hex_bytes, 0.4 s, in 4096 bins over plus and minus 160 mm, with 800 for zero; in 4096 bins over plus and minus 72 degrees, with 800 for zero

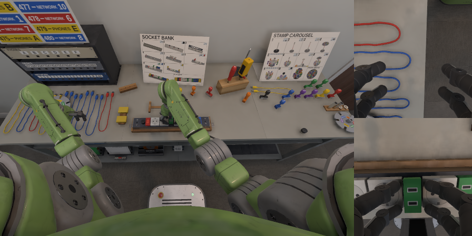R -31 725 396, 0 100 0, 100 0 2, 32, tips 19 -24 146, 18 24 146, -18 24 146, -18 -24 146. L -498 672 326, 0 100 0, -1 0 -100, 74, tips 18 45 146, 18 -45 147, -18 -45 147, -18 45 147. Base. Camera 797, 0 87 49, 100 0 0

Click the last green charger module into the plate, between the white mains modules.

800801751800800800BE880080080080080080080080080080080080080080080080080080069A800800800800800800800800800800800800800800800
